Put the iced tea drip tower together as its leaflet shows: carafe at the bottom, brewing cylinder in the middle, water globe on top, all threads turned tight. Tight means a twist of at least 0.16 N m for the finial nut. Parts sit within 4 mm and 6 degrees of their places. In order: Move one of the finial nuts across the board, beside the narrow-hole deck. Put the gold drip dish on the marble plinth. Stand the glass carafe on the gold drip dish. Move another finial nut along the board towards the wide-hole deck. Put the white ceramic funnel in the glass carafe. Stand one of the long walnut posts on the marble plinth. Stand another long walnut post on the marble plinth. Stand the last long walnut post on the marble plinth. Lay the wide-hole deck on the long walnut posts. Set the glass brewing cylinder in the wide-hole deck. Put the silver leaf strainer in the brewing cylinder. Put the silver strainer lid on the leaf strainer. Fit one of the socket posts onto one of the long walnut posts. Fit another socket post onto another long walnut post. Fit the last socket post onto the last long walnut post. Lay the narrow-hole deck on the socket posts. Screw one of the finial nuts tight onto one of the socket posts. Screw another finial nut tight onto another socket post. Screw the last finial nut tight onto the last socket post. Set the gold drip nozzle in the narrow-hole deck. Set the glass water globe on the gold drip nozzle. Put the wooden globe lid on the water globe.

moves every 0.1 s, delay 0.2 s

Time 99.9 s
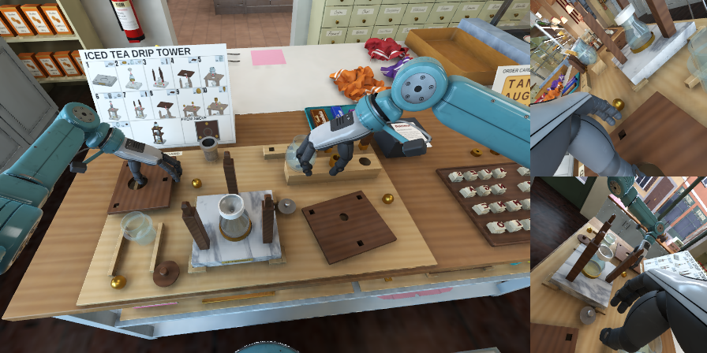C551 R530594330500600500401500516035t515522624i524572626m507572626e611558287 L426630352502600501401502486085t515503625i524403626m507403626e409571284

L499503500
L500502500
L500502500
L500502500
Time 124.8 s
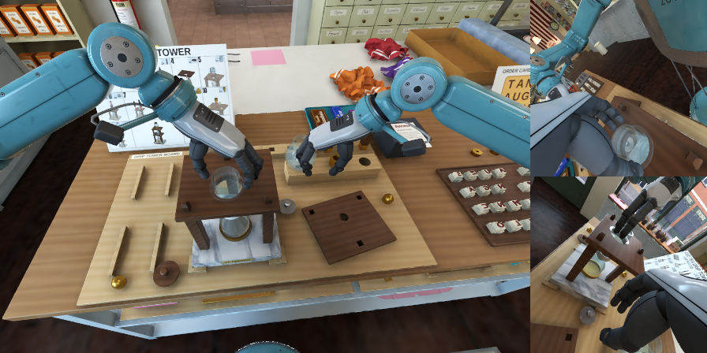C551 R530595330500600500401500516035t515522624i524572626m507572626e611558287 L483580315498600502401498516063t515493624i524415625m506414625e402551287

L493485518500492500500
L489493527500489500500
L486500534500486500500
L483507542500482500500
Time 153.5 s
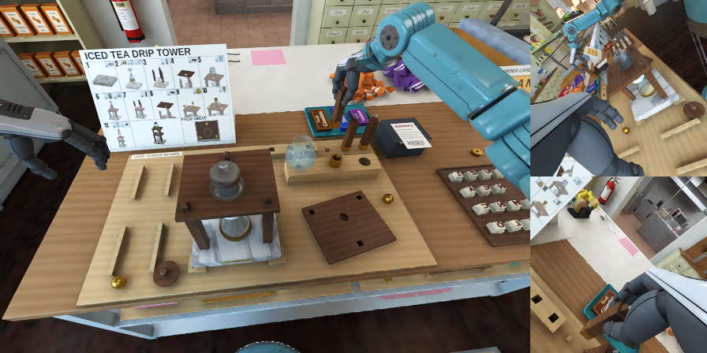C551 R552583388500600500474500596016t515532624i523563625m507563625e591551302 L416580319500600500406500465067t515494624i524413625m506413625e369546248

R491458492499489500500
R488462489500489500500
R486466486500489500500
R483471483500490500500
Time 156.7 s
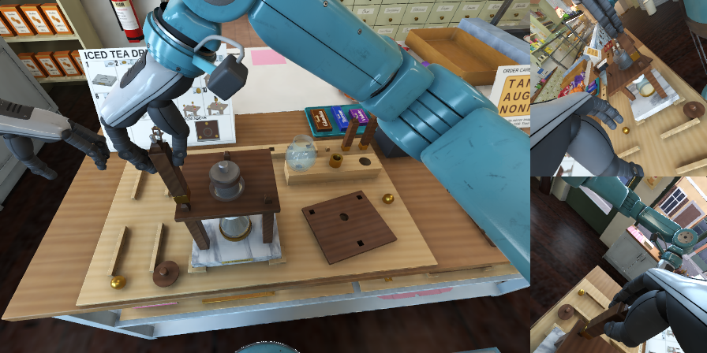C551 R466559303501600500401501490016t514532624i523563625m507563625e552545309 L416579319500600500406500465067t515494624i524413625m506413625e369546248

hold
R500500500
R499501499
R499503499t503523491i499488496m499489495
R499505499499500501500
R500505500
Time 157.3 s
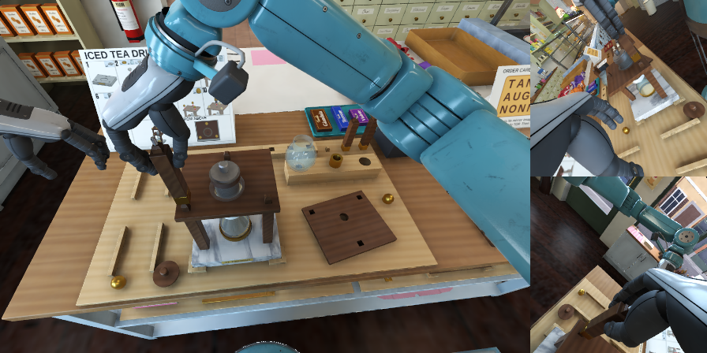C551 R466559303501600500401501490016t514532624i523563625m507563625e552546309 L416579319500600500406500465067t515494624i524413625m506413625e369546248

R500505500500500500500
R500503500
R500503500
R500503500
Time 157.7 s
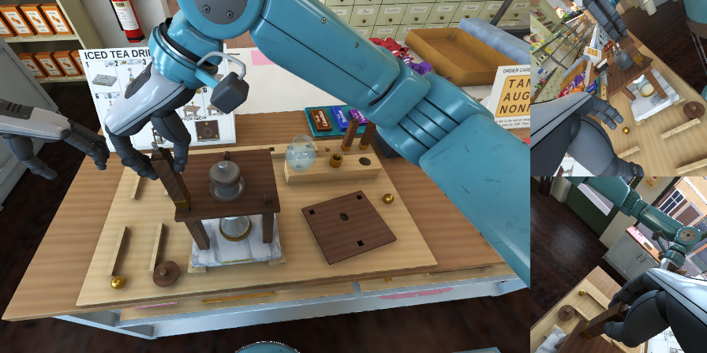C551 R466562303501600500401501490016t514532624i524562625m506563625e552547309 L416579319500600500406500465067t515494624i524413625m506413625e369546248

R500504500
R500504500
R500505500
R500505500
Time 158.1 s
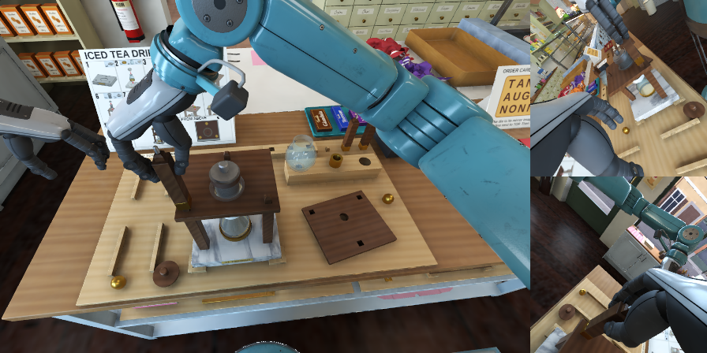C551 R466563303501600500401501490016t514532624i524562625m506563625e553548309 L416579319500600500406500465067t515494624i524413625m506413625e369546248

R501505500
R501505500
R500505500
R500504500
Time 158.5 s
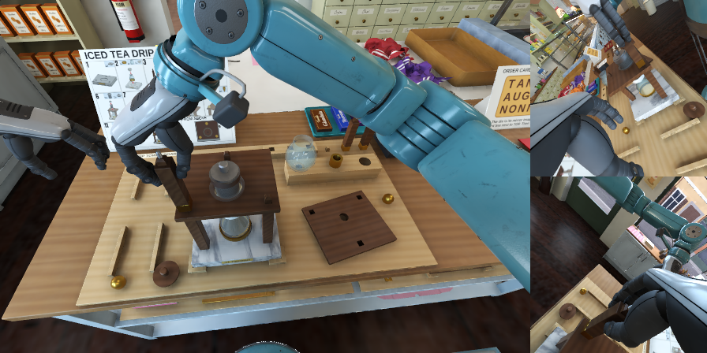C551 R466565303501600500401500490016t514532624i524562625m506563625e553550309 L416579319500600500406500465067t515494624i524413625m506413625e370546248

R500503500
R500503500
hold
R500503500
R500500500
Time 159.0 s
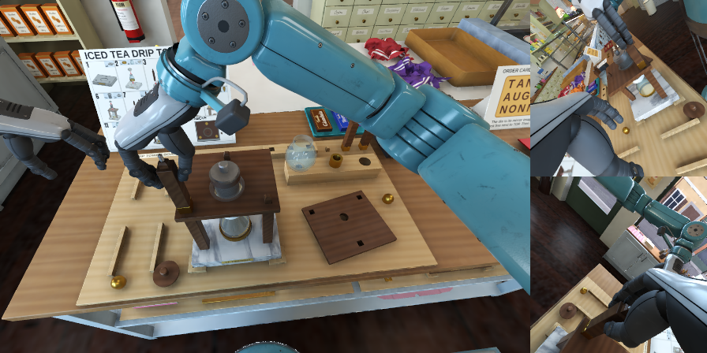C551 R466566303501600500401500490016t514532624i524562625m506563625e553551308 L416579319500600500406500465067t515494624i524413625m506413625e370546248

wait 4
Rt504523492i498489496
Rt502512497i499494499m499494498
Rt499500500i500499500m500499500
Rt500499500i500501500m500501500
Rt500499500i500502500m500502500
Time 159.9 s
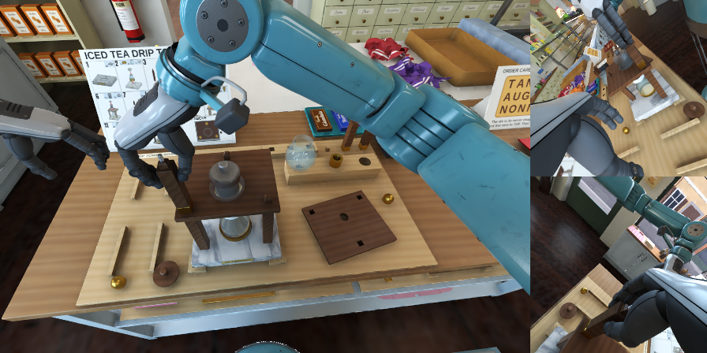C551 R466566303501600500401500490018t515530624i524563626m506563625e553550308 L416579319500600500406500465067t515494624i524413625m506413625e369546248

Rt500499500i500502500m500502500
Rt500498500i500503500m500503500
Rt500493500i500507500m500507500
Rm500506500
Rt501495500
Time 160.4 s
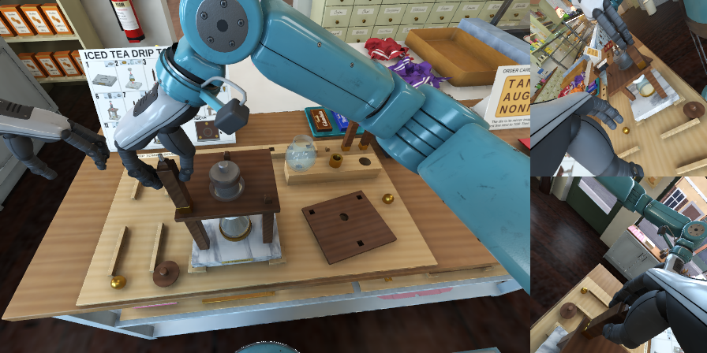C551 R466566303501600500401501490026t514526624i524568626m506568625e553551308 L416579319500600500406500465067t515494624i524413625m506413625e369546248

hold
hold
hold
hold
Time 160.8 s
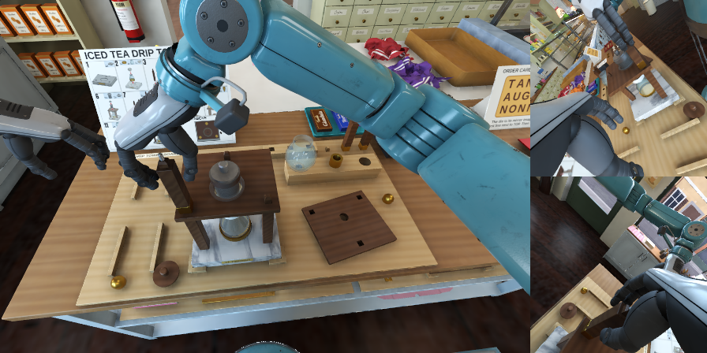C551 R466566303501600500401501490035t515522624i524572626m506572625e553551308 L416579319500600500406500465067t515494624i524413625m506413625e369546248

hold
R500496500
R500489500
R500478500
R500466500
R501462501500501500500
R503465502500502500500
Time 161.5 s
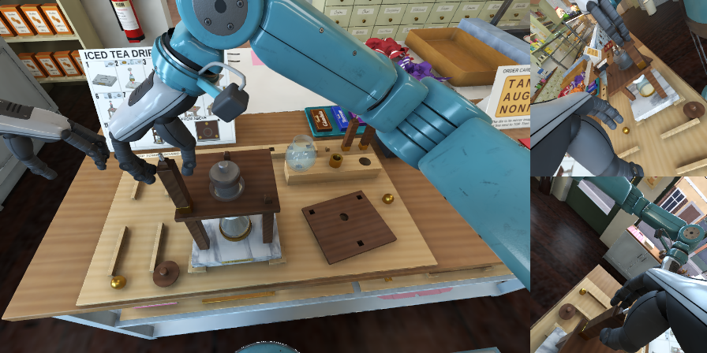C551 R466560303501600500401501490035t515522624i524572626m506572625e551545309 L416579319500600500406500465067t515494624i524413625m506413625e369546248

R508473507500504500500t500498500i500502500m500502500
R514483512500506500500
R522492519500508500500
R529500525500509500500
